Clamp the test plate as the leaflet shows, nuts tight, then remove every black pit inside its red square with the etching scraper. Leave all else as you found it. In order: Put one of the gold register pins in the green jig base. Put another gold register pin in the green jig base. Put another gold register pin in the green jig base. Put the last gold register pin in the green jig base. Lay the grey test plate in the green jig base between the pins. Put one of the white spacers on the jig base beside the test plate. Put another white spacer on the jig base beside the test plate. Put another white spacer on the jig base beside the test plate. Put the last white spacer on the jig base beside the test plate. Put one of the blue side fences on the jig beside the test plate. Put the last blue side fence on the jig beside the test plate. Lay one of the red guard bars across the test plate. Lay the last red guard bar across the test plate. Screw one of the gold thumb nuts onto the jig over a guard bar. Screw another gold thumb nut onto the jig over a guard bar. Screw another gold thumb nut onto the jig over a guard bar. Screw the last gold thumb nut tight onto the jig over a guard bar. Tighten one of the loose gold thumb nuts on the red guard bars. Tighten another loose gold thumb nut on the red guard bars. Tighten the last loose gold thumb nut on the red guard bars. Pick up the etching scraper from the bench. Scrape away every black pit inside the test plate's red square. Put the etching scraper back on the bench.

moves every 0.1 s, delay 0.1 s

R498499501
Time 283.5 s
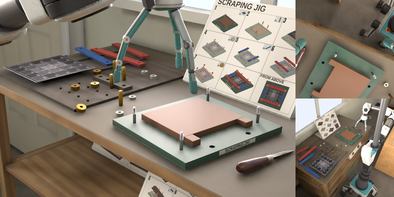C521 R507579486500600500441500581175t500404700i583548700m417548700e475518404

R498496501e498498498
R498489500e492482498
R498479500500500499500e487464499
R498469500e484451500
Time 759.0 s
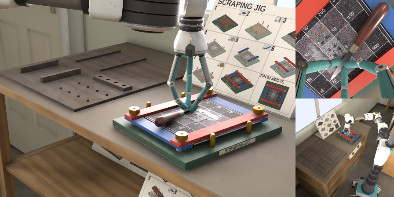C521 R526616532499600497423501564004t500488699i502505698m493505698e498532447

R537503440501565501500
R519502467500533500500
R496502507500490500500
R474502541499455500500
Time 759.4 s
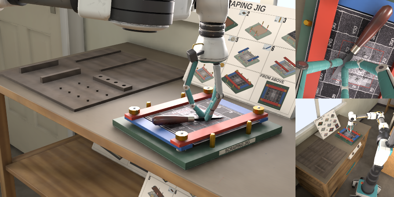C521 R535616521497600499457500590004t500488699i502505698m492504698e496530439

R461502552499443500500e510508534
R465502539499455500500
R478501521500474500500
R490502507500489500500
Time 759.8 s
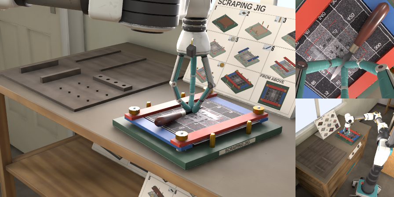C521 R525616534499600497419501558004t500487699i502504698m493504698e499532448

hold
hold
hold
R512502484500519501500
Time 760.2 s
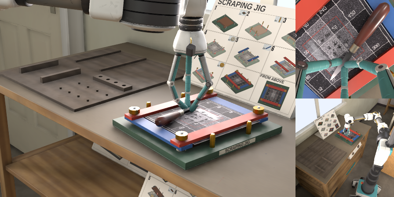C521 R525616534499600497417501555004t500487699i502504698m493504698e499532448

R526502466500539501500
R534503448500557500500
R530503445500557500500
R509502477500522500500
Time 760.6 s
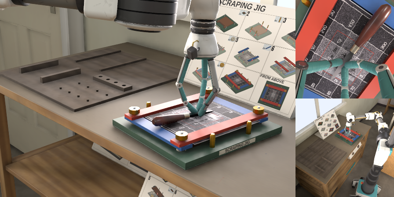C521 R533616522498600499452500588004t500489699i502505698m492505698e496530440

R488502517500479500500
R464502547499443500500
R454502553499435500500e510508534
R477502523499470500500
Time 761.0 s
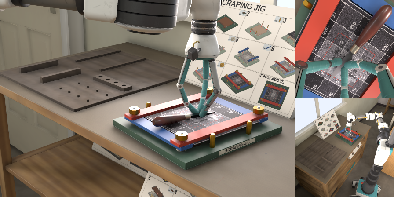C521 R527616530498600498424500565004t500487699i502504698m492504698e498532445

R510502488500516500500
R533503454501555501500
R536503442501564501500
R516502471500530500500
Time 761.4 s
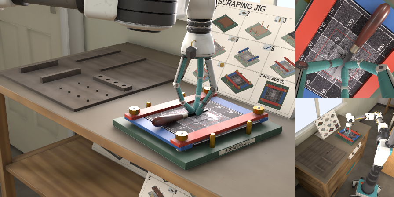C521 R532616523497600499448500586004t500489699i502505698m492505698e496530440

R491502513499483500500
R466502546499445500500
R455502553499436500500e510508534
R477502524500471500500
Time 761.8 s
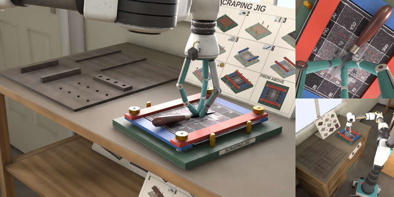C521 R527616530498600498424500565004t500487699i502504698m492504698e498532445

R509502488500517500500
R533502455501555501500
R536503442500564501500
R516502471500529500500
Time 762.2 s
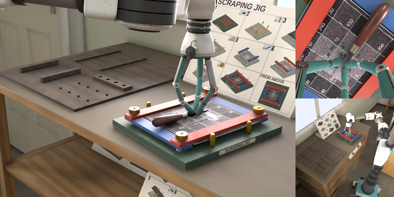C521 R532616523497600499448500586004t500488699i502505698m493505698e496530440

R491502513500483500500
R466502546499445500500
R455502553499436500500e510509534
R477502524499471500500
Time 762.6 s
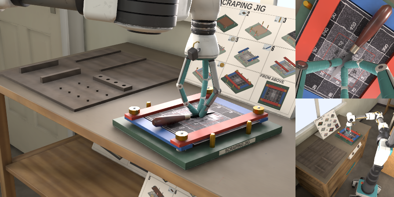C521 R527616530498600498424500565004t500487699i502504698m492504698e498532445

R510502488500517500500
R533502454501555500500
R536503442501564500500
R516502471500529500500
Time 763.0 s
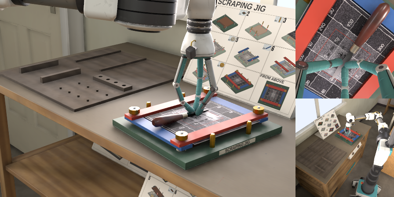C521 R532616523498600499448500586004t500488699i502505698m492505698e496530440

R491502513500483500500
R466502546499445500500
R455502553499436500500e510507533
R476502524499471500500
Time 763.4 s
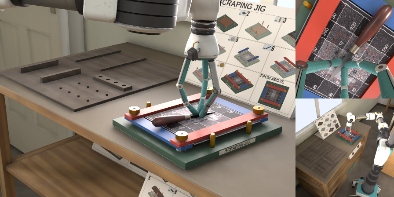C521 R527616530498600498424500565004t500487699i502504698m492504698e498532445

R509502488500517501500
R533502454500555501500
R537503442501564501500
R516502471500529500500
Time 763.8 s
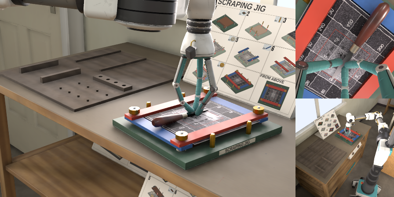C521 R532616523497600498448500586004t500488699i502505698m492504698e496530440

R491502514500483500500
R466501546499445500500
R454501553499435500500
R474502526499467500500
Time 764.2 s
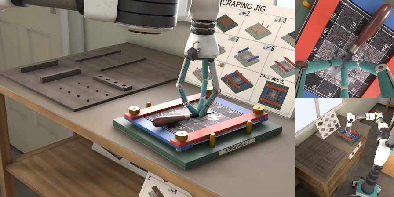C521 R527616530498600498424500565004t500488699i502504698m493504698e498532445

R506501493500510500500
R530502464501545500500
R536502450501558500500
R526502458500545500500
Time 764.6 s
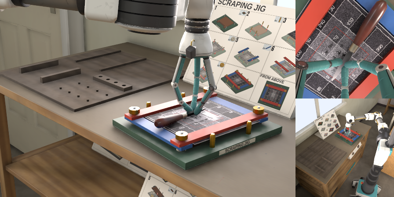C521 R531616525498600499441500581004t500488699i502505698m493505698e497531442

R514502474
R505503489499510501500
hold
hold
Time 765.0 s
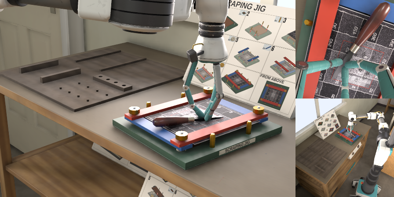C521 R535616519497600499461500592004t500489699i502505698m493505698e496530438

R499502497500501500500
hold
hold
hold
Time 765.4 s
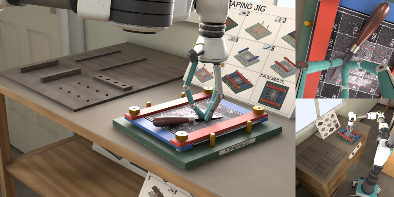C521 R535616519497600500461499592004t500489699i502505698m493505698e496530438

R488503518499480500500e506502516
R477502537499460500500
R461502551499442500500
R457502547500443500500
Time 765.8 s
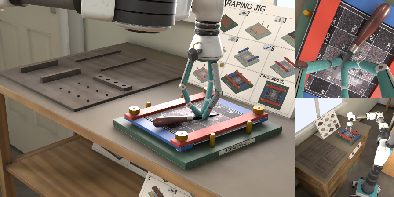C521 R530616527498600498434500575004t500487699i502504698m493504698e498531444

R481502517500479500500
R514502483500522500500
R535503452500557500500
R538503440500565500500
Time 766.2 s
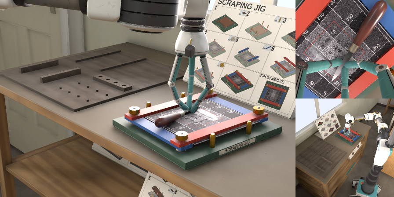C521 R529616528498600498434500575004t500488699i502505698m493505698e498532444

R516503471500529500500
R491502513500483500500
R465502547500445500500e510508532
R453502554499436500500e510507534
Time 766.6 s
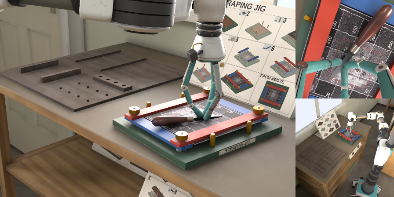C521 R531616525498600499439500579004t500487699i502504698m492504698e497531442

R476502525499471500500
R510502488500517500500
R534503453501555501500
R537503440501564501500
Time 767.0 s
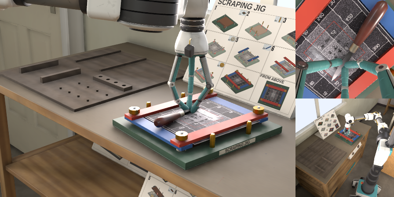C521 R529616528498600498434500575004t500488699i502505698m493505698e497531444

R517503470500529501500
R491502513499483500500
R465502547499445500500
R453502555499436499500
